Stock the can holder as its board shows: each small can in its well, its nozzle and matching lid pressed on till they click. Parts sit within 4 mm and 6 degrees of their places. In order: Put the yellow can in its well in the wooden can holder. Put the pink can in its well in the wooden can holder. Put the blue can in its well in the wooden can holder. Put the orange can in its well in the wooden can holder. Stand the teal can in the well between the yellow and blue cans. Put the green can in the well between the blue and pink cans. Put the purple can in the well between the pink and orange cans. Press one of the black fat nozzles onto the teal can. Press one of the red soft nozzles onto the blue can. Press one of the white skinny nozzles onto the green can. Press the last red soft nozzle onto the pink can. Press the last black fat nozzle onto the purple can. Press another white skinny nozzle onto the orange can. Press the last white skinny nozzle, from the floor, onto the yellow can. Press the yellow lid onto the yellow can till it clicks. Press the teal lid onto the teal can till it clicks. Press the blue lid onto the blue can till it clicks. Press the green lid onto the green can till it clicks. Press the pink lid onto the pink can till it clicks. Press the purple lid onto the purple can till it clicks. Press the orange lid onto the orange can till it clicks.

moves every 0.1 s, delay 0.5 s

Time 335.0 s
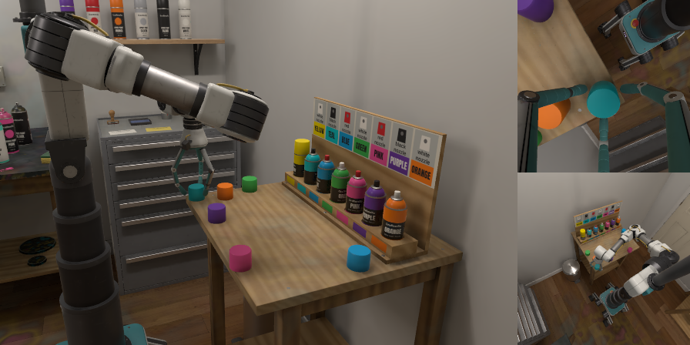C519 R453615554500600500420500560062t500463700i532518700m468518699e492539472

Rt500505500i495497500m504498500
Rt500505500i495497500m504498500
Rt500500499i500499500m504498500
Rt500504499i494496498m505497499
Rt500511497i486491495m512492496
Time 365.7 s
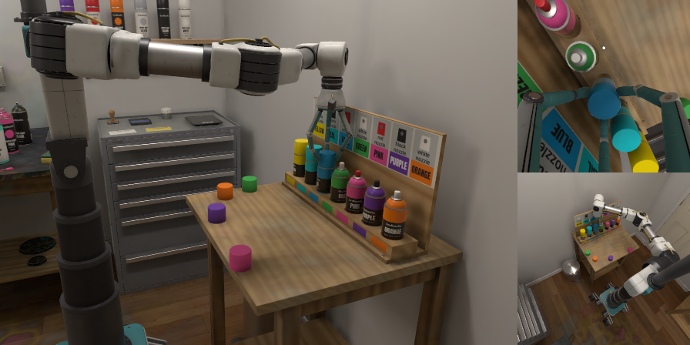C519 R554584545500600500420500560046t500471699i525514699m475516699e499513470

Rt500504499i495497499m506497499
Rt500499500i501500500m499500500
Rt500499500i501501500m499500500
Rt500498500i501501500m499501500
Rt500498500i501501500m498501500
Rt500495500i504502500m496502500
Ri504502500m496502500
Ri503502500m497501500
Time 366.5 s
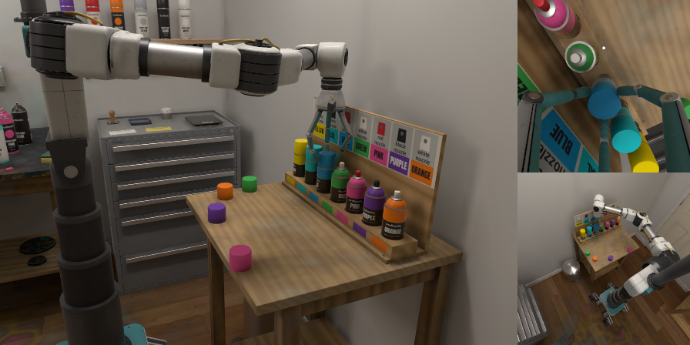C519 R554584545500600500420500560049t500469699i527515699m473517699e499513470

Rt500498500
hold
Rt500499501
hold
hold
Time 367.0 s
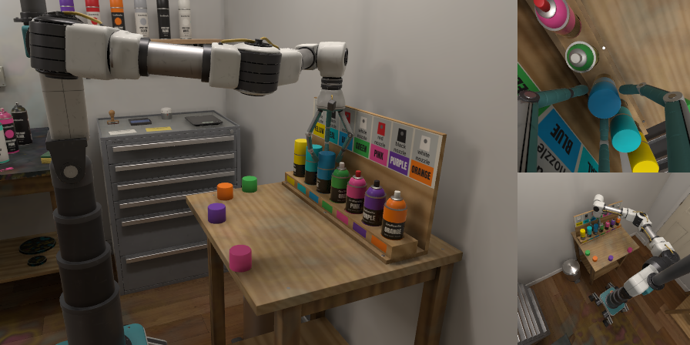C519 R554584545500600500420500560060t500464699i531518699m469519699e499513470

R499487501
R497475501e501485500
R489460505
R477456510
R462472518
R450495524
R442515528
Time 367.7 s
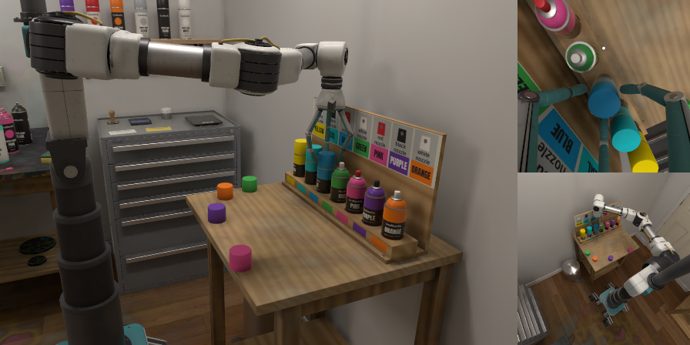C519 R554583545500600500420500560061t500463700i531518699m468519699e499513470

R440525529
R438529530
R438530530e497519509
R437530530e497517514
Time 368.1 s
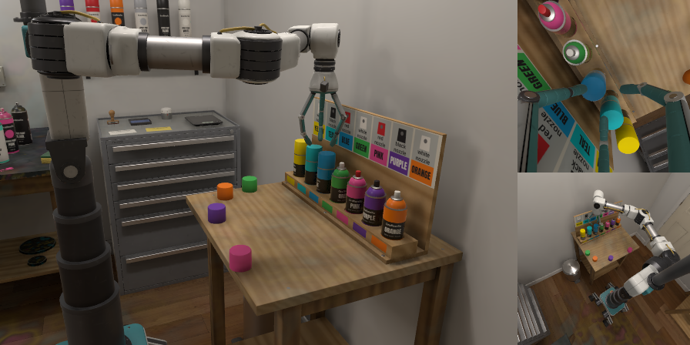C519 R547572548501600500420500560061t500463700i531518699m468519699e500507469

R438530530
R438531530
R439532529
R445536527
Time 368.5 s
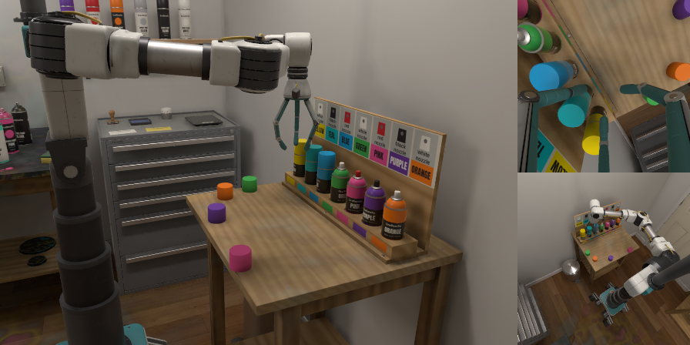C519 R528580557501600500420501560061t500463700i531518699m468519699e499511469

R454540522
R468540515
R482534509
R491523504
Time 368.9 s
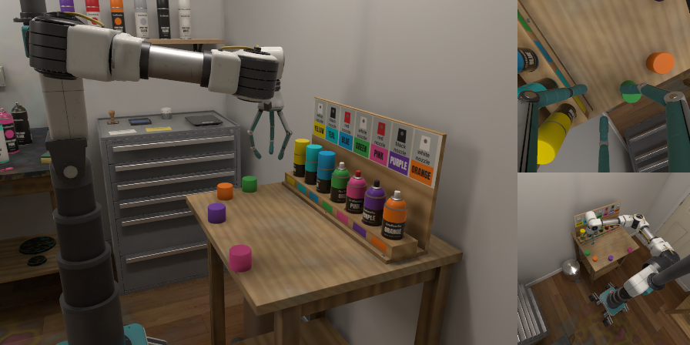C519 R509590566501600500420501560061t500463700i531518699m468519699e498517474

hold
hold
R499500500
hold
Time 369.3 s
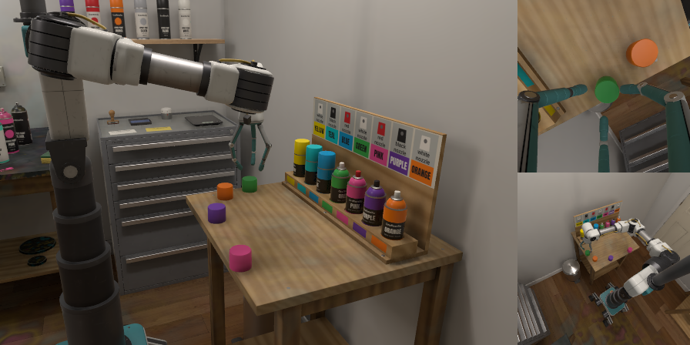C519 R495602573500600500420501560061t500463700i531518699m468519699e496525481

hold
hold
R499508500
R499518500
